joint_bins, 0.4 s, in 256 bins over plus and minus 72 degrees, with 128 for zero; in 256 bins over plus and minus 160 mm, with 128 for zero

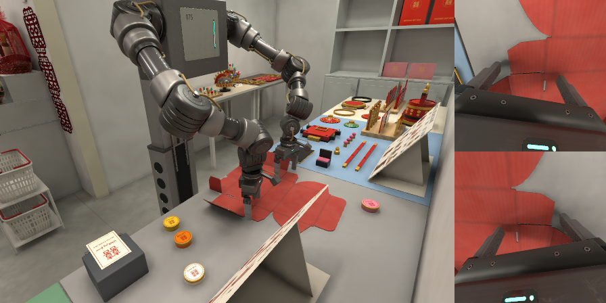R joints 57 23 -100 83 -59 -25 132, 439 -165 26, 0 5 -100, 22 -97 -5, 110. L joints 59 16 -103 78 -59 -23 131, 449 119 26, 0 -5 -100, -29 -96 5, 110. Torso joints 932. Base. Camera 771 -800 577, -51 75 -43, 84 55 -4

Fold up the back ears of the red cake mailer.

126 127 128 124 131 128 125 255 126 127 127 124 130 129 124 255 128 128 128 128
